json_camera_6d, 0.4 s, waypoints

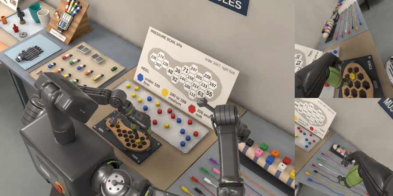R 270 154 1254, -11 77 63, 71 -38 59, 38, tips 15 21 124, 24 73 125, 6 73 125, -10 40 66, -21 39 59. L -24 173 1676, 4 71 70, -95 -20 25, 20, tips 15 -23 125, 15 -73 126, 6 -44 74, -10 -40 66, -21 -39 59. Base. Camera 1373, -4 -70 -71
{"right": {"position": [0.270, 0.154, 1.254], "rotation": [-0.694, -0.512, 0.506, 0.712, -0.381, 0.590], "gripper": 0.038, "thumb": [0.015, 0.021, 0.124], "index": [0.024, 0.073, 0.125], "middle": [0.006, 0.073, 0.125], "ring": [-0.010, 0.040, 0.066], "little": [-0.021, 0.039, 0.059]}, "left": {"position": [-0.024, 0.173, 1.676], "rotation": [-0.322, 0.676, -0.663, -0.946, -0.202, 0.253], "gripper": 0.020, "thumb": [0.015, -0.023, 0.125], "index": [0.015, -0.073, 0.126], "middle": [0.006, -0.044, 0.074], "ring": [-0.010, -0.040, 0.066], "little": [-0.021, -0.039, 0.059]}, "base": [0.000, 0.000, 0.000]}

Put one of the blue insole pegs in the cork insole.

{"right": {"position": [0.271, 0.154, 1.255], "rotation": [-0.694, -0.512, 0.506, 0.712, -0.382, 0.590], "gripper": 0.038, "thumb": [0.015, 0.021, 0.124], "index": [0.023, 0.074, 0.125], "middle": [0.006, 0.073, 0.125], "ring": [-0.010, 0.040, 0.065], "little": [-0.021, 0.039, 0.059]}, "left": {"position": [0.130, 0.179, 1.662], "rotation": [-0.576, 0.593, -0.563, -0.817, -0.390, 0.424], "gripper": 0.020, "thumb": [0.015, -0.022, 0.125], "index": [0.015, -0.071, 0.125], "middle": [0.006, -0.043, 0.074], "ring": [-0.010, -0.040, 0.065], "little": [-0.022, -0.040, 0.059]}, "base": [0.000, 0.000, 0.000]}
